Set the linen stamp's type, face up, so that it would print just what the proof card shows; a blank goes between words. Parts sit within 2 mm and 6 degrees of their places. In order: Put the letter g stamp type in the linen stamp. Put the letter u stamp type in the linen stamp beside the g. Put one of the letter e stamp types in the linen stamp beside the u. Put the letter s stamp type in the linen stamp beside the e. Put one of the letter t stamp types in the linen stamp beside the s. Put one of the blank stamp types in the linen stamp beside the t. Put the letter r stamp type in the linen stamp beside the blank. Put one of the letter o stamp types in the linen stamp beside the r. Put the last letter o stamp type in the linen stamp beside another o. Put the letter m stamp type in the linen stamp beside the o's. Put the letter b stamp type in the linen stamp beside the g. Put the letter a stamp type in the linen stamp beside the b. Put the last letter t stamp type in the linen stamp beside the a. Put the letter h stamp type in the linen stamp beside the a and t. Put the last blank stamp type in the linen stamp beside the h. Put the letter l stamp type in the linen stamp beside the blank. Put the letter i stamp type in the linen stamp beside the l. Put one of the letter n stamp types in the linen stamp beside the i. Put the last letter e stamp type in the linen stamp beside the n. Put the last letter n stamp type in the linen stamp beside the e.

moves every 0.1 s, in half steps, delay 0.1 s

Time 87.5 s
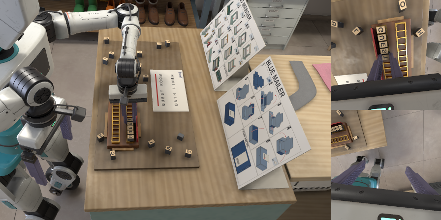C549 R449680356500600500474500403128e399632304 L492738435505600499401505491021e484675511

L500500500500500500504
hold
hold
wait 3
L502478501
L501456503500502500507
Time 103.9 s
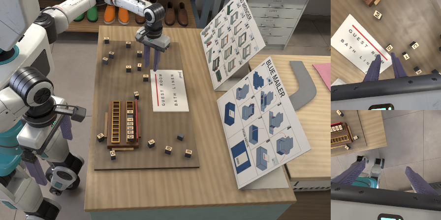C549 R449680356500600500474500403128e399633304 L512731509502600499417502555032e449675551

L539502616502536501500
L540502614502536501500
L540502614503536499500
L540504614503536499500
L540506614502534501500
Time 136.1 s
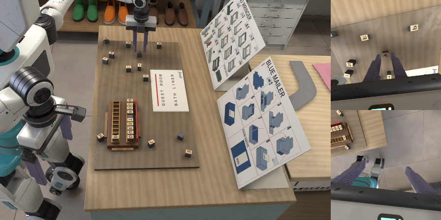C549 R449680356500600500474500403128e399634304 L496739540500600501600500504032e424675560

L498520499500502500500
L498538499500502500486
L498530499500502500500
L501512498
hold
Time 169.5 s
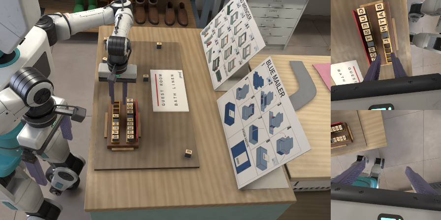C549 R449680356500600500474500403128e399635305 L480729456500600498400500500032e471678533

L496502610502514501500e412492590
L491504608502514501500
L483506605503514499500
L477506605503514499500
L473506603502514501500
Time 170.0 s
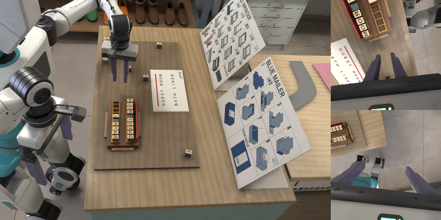C549 R449680356500600500474500403128e399635305 L477730485500600499401500513032e442677554

L467508603502514501500
L459510602502514501500
L451512599502514501500
L447516593502514501500e366496504
L447520587502514501500
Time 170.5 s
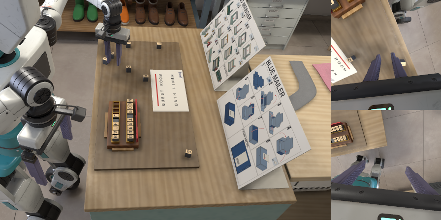C549 R449680356500600500474500403128e399635305 L466732513500600499403500526032e405674561

L460528566500510500500
L472532540502506501500
L486522518
hold
hold
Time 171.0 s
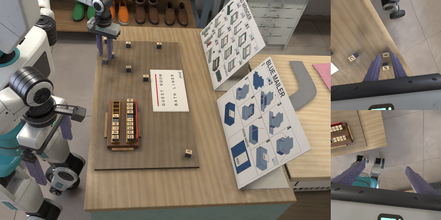C549 R449680356500600500474500403128e399635305 L458739525500600499405500533032e391673558

L500500500500500500500
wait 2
L502520501500506500500
L502538501500510500486
L500530500
L500512500
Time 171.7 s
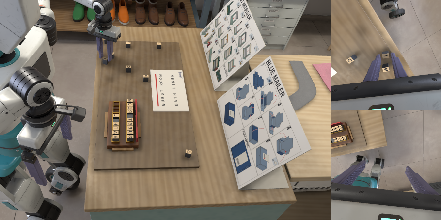C549 R449680356500600500474500403128e399634305 L458744525499600499407500537032e391672558

hold
hold
hold
L500476500500500500496e500510500
L500450500
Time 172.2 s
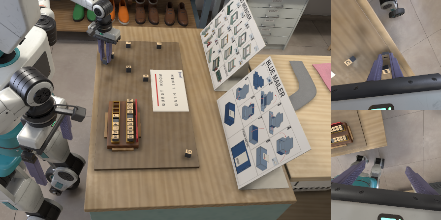C549 R449680356500600500474500403128e399634305 L458742525500600499407500537021e391673558

L500436500
L501434498
L510444485500498500500
L523458468500494500500
L538470440499490502500
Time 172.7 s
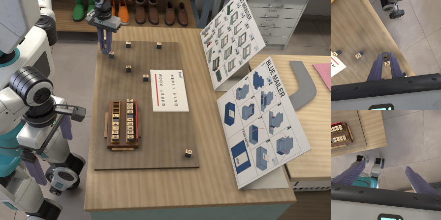C549 R449680356500600500474500403128e399634305 L461727522500600500406500535021e397673560

L551480412499486502500
L555488397500484500500
L550492393498482499500
L542494390498480499500
L537496388498480499500
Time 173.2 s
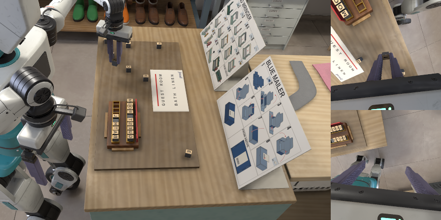C549 R449680356500600500474500403128e399634305 L474723495499600500402499520021e436676557

Re498500499 L529498385498482499500e631512437
L521500384498482499500
L514502381498482499500
L505506380498482499500
L498510383498482499500e583494406
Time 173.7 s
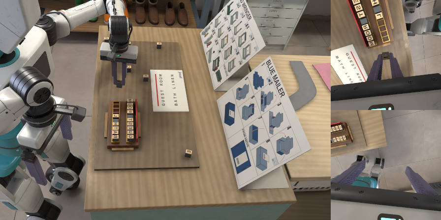C549 R449680356500600500474500403128e399634305 L479723463500600500400500503021e469678534

L493518390498484499500e562480412
L491530417498488499500
L494534448496492499500
L497524475496496500500
hold
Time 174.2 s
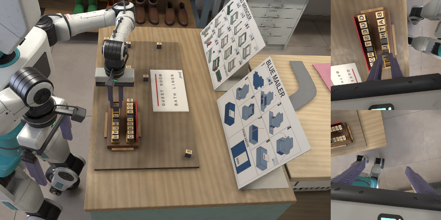C549 R449680356500600500474500403128e399635305 L478730444500600499400500493021e480678519

hold
hold
L499514502
L499528502
L499532502
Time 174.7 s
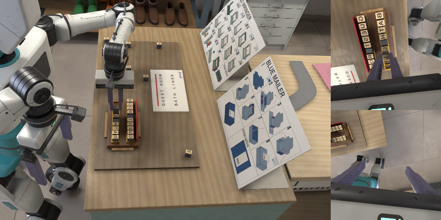C549 R449680356500600500474500403128e399635305 L478733444500600499400500493021e480679519

L500526500
L500522500
L500516500
L500510500
hold
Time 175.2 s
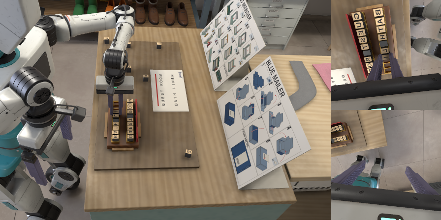C549 R449680356500600500474500403128e399635305 L478738444500600498400500493021e479682520

hold
L500500500500500500510
L500500500500500500504
hold
hold
hold
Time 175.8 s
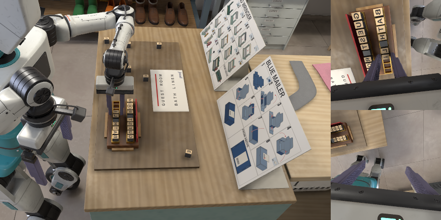C549 R449680356500600500474500403128e399635305 L478738444500600498400500493025e479682520

hold
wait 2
L500478500
L499456502500500500507
L500458517
L499470536500498500500
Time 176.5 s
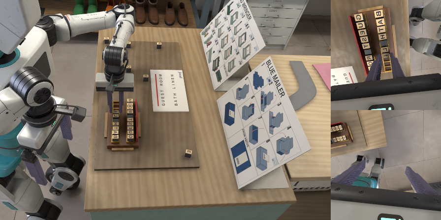C549 R449680356500600500474500403128e399635305 L478732445500600498400500493025e479679521

L498482568
L496490595502498501500
L492498610502498501500e418494601
L492502615502496501500e399492600
L490506616
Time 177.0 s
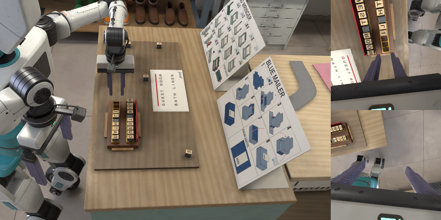C549 R449680356500600500474500403128e399634305 L476729468500600498400500491032e460677544

L488506615502498501500
L486506615502498501500
L484504614502496501500
L481504615
L480504614503498499500
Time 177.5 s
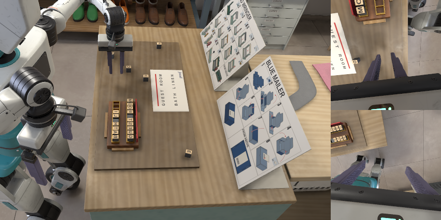C549 R449680356500600500474500403128e399635305 L472731502500600498401499488032e424675560

L478502614503498499500e378496511
L476500613502496501500
L473500614
L471502613502498501500
L470504611503498499500e425500484
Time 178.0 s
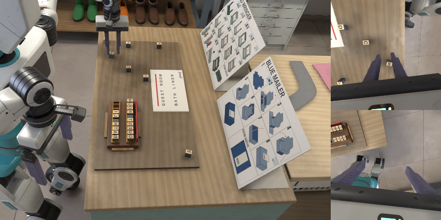C549 R449680356500600500474500403128e399634305 L465731530500600498401500485032e394673559

L467508609503498499500e438506483
L465512607502498501500e446502484
L468518599502498501500e458502486
L476528574
L485534546
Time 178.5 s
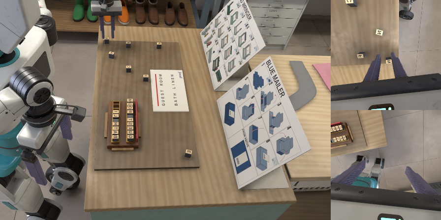C549 R449680356500600500474500403128e399634305 L456735558500600499401500483032e381675555

L493524523
hold
L500500500502498501500
hold
hold
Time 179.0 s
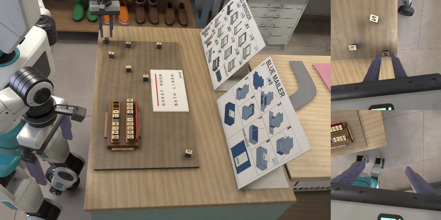C549 R449680356500600500474500403128e399634305 L455739563500600500402500483032e380675555

L501520498
L501538498500502500486
L501530498
L501512498
hold
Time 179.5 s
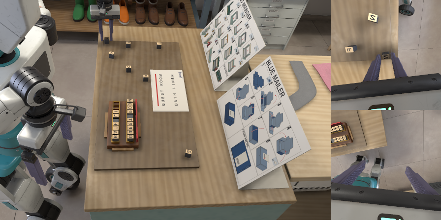C549 R449680356500600500474500403128e399634305 L455744562500600500401500484028e380675555

hold
hold
L500476500500500500496
L500450500e500500500
L500434500
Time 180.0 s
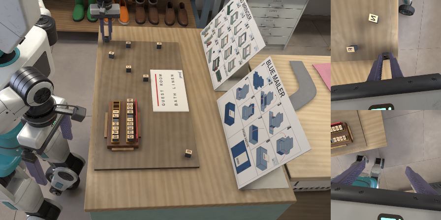C549 R449680356500600500474500403128e399634305 L455739562500600500401500484021e380675554

L501432498
L506446485
L512462468e511480504
L521476440e519472505
L529486413498502499500
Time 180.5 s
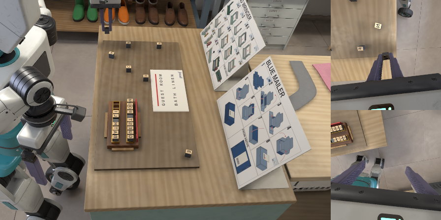C549 R449680356500600500474500403128e399634305 L458726552500600500401500484021e383670555

L533492397
L534494395498502499500
L532498394498504499500
L529500391
L527500390497502501500
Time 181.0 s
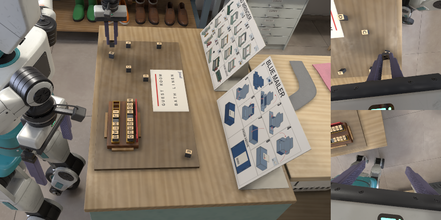C549 R449680356500600500474500403128e399634305 L466725526500600500401500486021e400669560

L526500392497502501500
L525500392498502499500
L521500390498502499500
L518498391
L518498391498504499500e636532458
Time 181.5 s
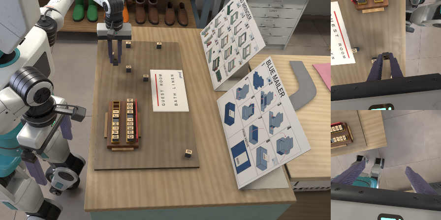C549 R449680356500600500474500403128e399634305 L473724497500600500401500488021e433675558

Re500498500 L517498389e634524442
L513498387e625516430
L511498388500502500500e618510417
L508502390497504501500e601502410
L507508391e583490412
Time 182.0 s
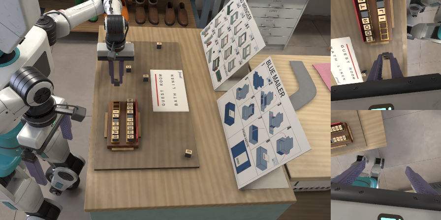C549 R449680356500600500474500403128e399634305 L477724466500600500400500491021e467679537

L505516399498502499500e568488417
L503526424e545496440
L501532453e523510464
L500520478
hold
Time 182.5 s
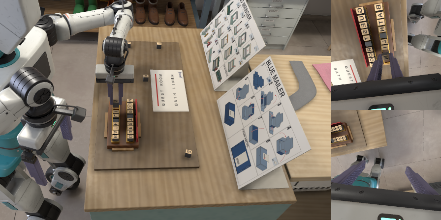C549 R449680356500600500474500403128e399634305 L477730449500600499400500492021e478679522

L500502500
hold
hold
hold
L500514500500502500500
L500528500
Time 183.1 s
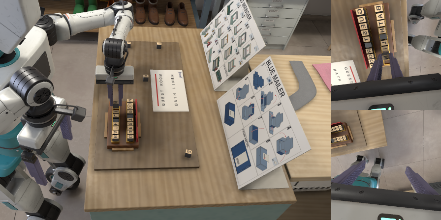C549 R449680356500600500474500403128e399634305 L478730449500600499400500492021e478680523

L499530502
L500524500
L500520500
L500518500
hold
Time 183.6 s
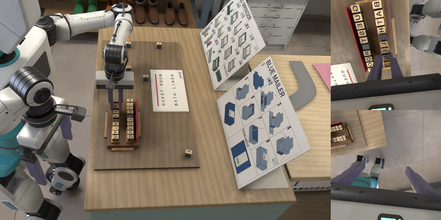C549 R449680356500600500474500403128e399634305 L478738449500600499400500493021e477683524

hold
L502500501
hold
L500500500500500500510
L500500500500500500504
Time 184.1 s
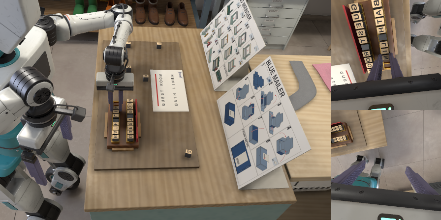C549 R449680356500600500474500403128e399634305 L478738449500600499400500493021e477683524

hold
hold
hold
hold
hold
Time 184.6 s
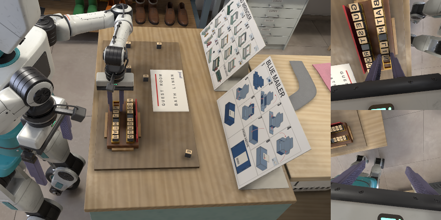C549 R449680356500600500474500403128e399634305 L478738449500600499400500493025e477683524

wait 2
L500476500
L501456498500498500509
L509458493500488500500
L523470485500472500500
L545482472498450499500
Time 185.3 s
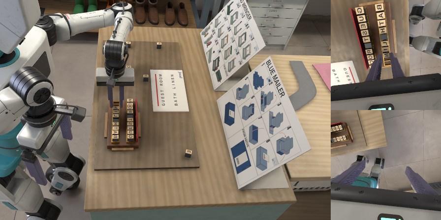C549 R449680356500600500474500403128e399634305 L479731448500600499401500486025e479680521

L562490462499430497500
L571498454497418497500
L574502451496414499500e521490457
L574504451494412498500
L576506452495412496500
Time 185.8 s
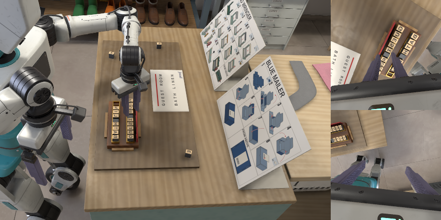C549 R449680356500600500474500403128e399634305 L497729437502600498434500425034e484678509

L576508452494412498500
L576508452493412497500
L576508452493412497500
L574508453492412499500
L574508451492412499500e508494439
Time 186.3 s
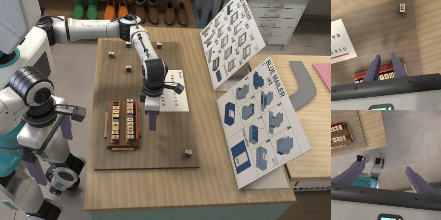C549 R449680356500600500474500403128e399634305 L518731424506600497512496401034e488678493

L576508452492412499500
L577508450490412498500
L576510452490414498500
L574514453490416498500
L569516456492422499500
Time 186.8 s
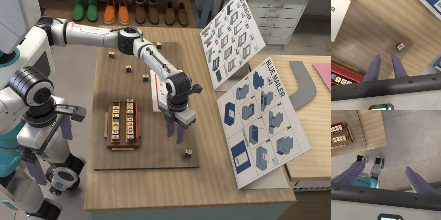C549 R449680356500600500474500403128e399634305 L538733411508600495581490442034e488677471

L552522466492440499500
L534526479494462498500
L519518490497482497500
hold
hold
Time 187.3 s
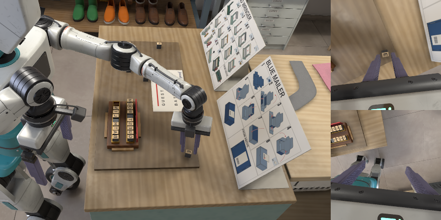C549 R449680356500600500474500403128e399634305 L548738405511599494597489479034e484678458

hold
L500524500
L500542500
L500534500
hold
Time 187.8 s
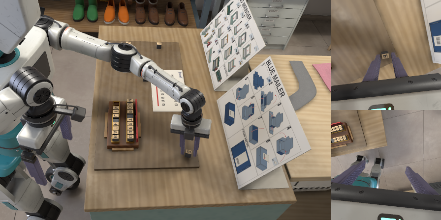C549 R449680356500600500474500403128e399634305 L548744405511599494597488479034e485681459

L500502500
L502500501500500500484
hold
hold
hold
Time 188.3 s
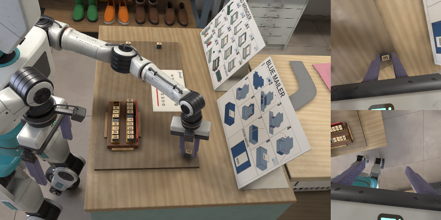C549 R449680356500600500474500403128e399634305 L548745405511599494597488479026e485681459

hold
hold
L500500500500500500496
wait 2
L500476500
L500450500
